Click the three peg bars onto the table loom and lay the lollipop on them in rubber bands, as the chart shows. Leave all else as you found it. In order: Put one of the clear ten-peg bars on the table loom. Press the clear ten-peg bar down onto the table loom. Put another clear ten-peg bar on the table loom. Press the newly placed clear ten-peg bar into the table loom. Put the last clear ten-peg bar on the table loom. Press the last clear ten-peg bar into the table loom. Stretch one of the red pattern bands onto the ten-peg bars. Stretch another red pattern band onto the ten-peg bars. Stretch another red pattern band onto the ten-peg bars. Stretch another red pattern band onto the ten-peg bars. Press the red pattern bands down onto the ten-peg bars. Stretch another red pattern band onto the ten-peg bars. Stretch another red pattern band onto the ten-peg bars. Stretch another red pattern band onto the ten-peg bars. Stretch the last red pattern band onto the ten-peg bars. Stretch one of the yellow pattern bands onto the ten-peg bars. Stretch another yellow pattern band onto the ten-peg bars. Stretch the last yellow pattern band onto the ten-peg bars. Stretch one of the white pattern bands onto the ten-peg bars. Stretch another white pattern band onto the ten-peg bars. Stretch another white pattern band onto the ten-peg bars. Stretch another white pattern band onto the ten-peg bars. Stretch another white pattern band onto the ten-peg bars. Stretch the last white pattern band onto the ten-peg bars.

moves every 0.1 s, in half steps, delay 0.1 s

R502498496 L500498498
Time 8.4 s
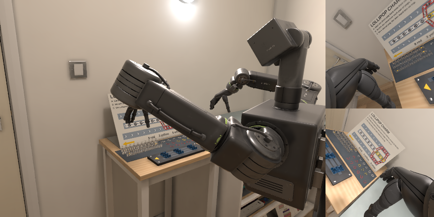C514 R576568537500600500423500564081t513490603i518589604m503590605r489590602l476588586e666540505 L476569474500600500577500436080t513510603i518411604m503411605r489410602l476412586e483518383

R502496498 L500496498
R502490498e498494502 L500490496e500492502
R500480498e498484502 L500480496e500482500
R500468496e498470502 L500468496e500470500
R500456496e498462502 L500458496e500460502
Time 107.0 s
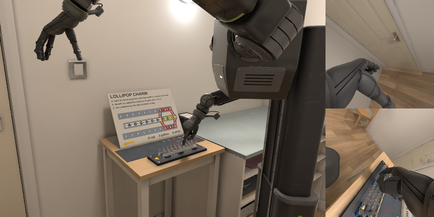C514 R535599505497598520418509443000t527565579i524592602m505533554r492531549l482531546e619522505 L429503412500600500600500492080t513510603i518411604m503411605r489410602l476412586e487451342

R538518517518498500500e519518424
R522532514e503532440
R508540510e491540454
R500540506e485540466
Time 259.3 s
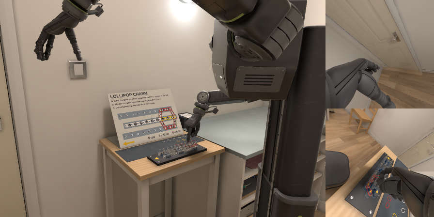C514 R541600518511599507418513444000t527565579i524592602m505534554r492531549l481532546e616534496 L429503412500600500600500492080t513510603i518411604m503411605r489410602l476412586e487451342

hold
R500492500
R502486500
R502486498
hold
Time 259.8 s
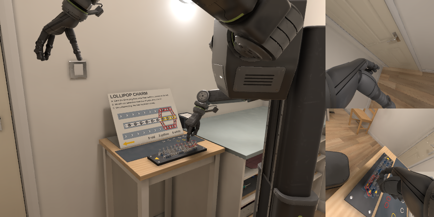C514 R541599518511599507418513444000t527565579i524592602m505534554r492531549l481532546e616534497 L429503412500600500600500492080t513510603i518411604m503411605r489410602l476412586e487451342

R502496498
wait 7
Rt500499502i499500500
Rt499487513i496499501m500500501
Rt495463526i493498502m500501504r500501501l501500501
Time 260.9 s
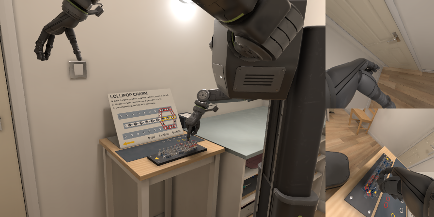C514 R541598518511599507418513444000t527565580i524592602m505534554r492531549l481532546e616533497 L429503412500600500600500492080t513510603i518411604m503411605r489410602l476412586e487451342

Rt491439524i492497502m501501505r500501503l501500502
Rt488438512i493497501m501502506r500502505
Rt489455500i495498500m500502505l501500502
Rt493476496i497499500
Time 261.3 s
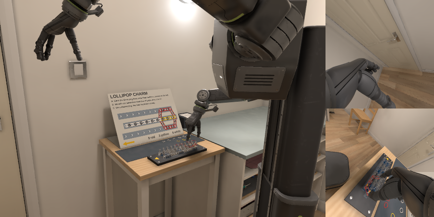C514 R541598518511599507418513444036t520513607i516590604m505535559r492532552l482532547e616533497 L429503412500600500600500492080t513510603i518411604m503411605r489410602l476412586e487451342

Rm500501502
Rr500500501l500501501
R500500500500498500500t500506501i500492501l500501502
R498500504500494500500t500511498i500487495
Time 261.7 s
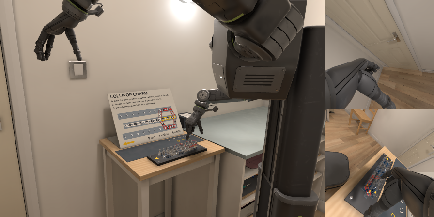C514 R541598518511599507418513444060t513490603i513589604m505536562r492533555l482532549e616533497 L429503412500600500600500492080t513510603i518411604m503411605r489410602l476412586e487451342

R494502510498488500500t500515493i500484490
R486506522496478502500t499514487i500488487e473508536
R477508532492468502500t500511488i501490491e459508559
R469510542490460502500t500510493i501490496e447494589
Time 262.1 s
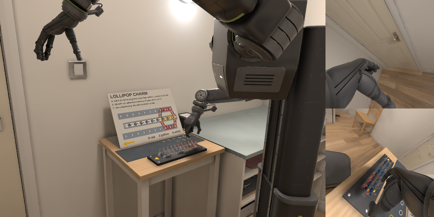C514 R539599520510599507423512437033t513507595i513570594m505536562r492533555l482533550e614534500 L429503412500600500600500492080t513510603i518411604m503411605r489410602l476412586e487451342

R465512547488454502500t501509497i501490499e438476611
R465512551488452502500t501512499i501488500e430462619
R465512551488452504500t501510500i501490500e420458613
R467516549488456504500i501495500e416464597
